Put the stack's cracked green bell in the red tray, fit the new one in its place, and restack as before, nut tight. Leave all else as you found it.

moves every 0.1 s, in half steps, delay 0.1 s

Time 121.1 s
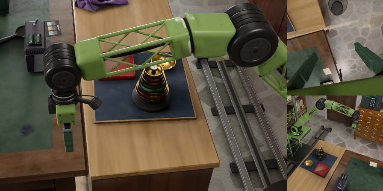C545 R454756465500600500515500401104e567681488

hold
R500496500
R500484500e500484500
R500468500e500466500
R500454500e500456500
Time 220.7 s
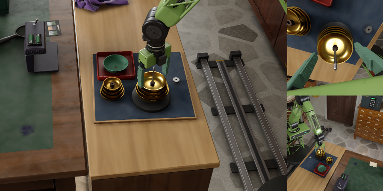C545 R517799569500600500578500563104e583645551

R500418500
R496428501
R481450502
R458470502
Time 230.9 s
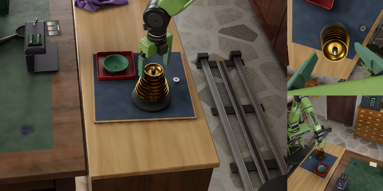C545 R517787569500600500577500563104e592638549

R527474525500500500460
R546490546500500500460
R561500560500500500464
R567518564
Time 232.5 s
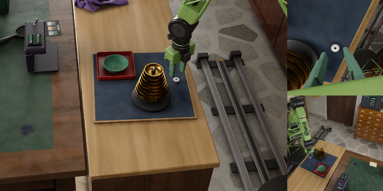C545 R542818593500600500577500563042e584650572

hold
R500510500
R500522500
R500532500
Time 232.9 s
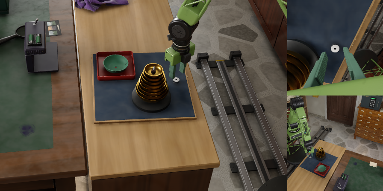C545 R542820593500600500577500563042e584650573

R500536500
R500536500
R500530500
R500516500
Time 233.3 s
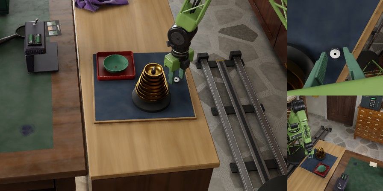C545 R542828593500600500577500563042e578655575

hold
hold
hold
R500500500500500500479
hold
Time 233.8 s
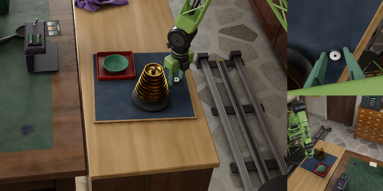C545 R542829593500600500577500563042e577657576

hold
hold
hold
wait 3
R500486500
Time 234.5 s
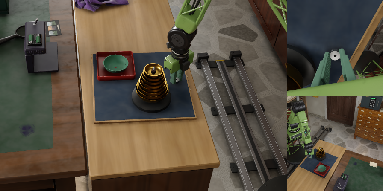C545 R542829593500600500577500563024e577657576

R500468500
R500442498
R497422497
R493408494500498500500
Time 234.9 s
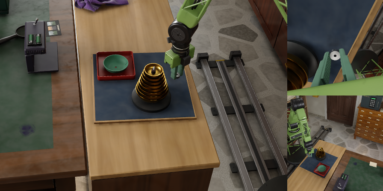C545 R542820593500600500577500563024e582652573

R490404491500496500500
R485404486500494500500
R479406478500492500500
R467414467500488498500
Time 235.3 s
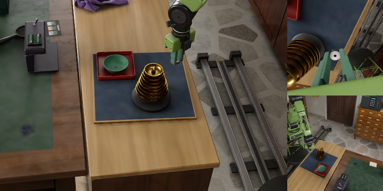C545 R539799590499600500575500566024e595640565

R457424459499482498500
R443448447498478500500
R437468439500476500500
R433488436500476500500
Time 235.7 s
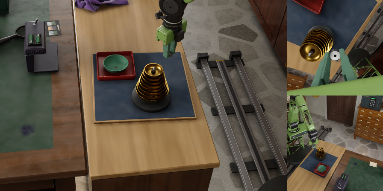C545 R529784580500600500565500576024e601634555

R440498442500478500500
R458510461500484502500
R477516476500490502500
R490512491
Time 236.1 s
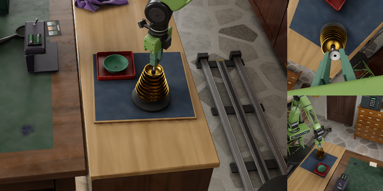C545 R518785570500600501554500584024e595637549

hold
hold
hold
R500502500
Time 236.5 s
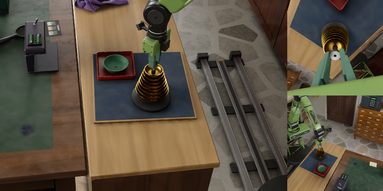C545 R517786569500600500553500585024e593638548

R500504500
R500508500498500500500
R500510500
R500510500
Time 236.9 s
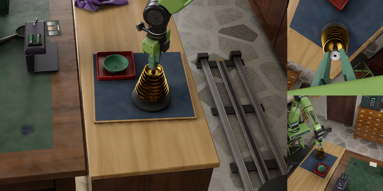C545 R517787569500600500553500585024e592638549

R500508500
R500508500
R500510500
R502510500
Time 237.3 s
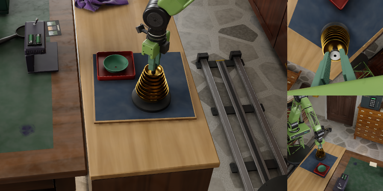C545 R517789569500600499553500585024e591639549

R502510500
R500500500
hold
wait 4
R500500500500516500500
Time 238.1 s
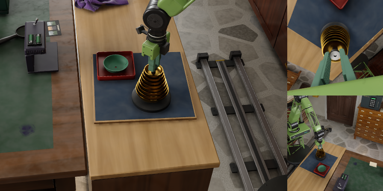C545 R517790569500600500553500585024e590640549

R500500500500534500500
R500502500500554500500
R500502500500572500500
R500502500500580500500
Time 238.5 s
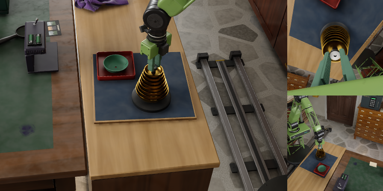C545 R517790569500600500572500570024e590639549

R500502500500582500500
R500502500500582500500
R500502500500582500500
R500502500500582500500
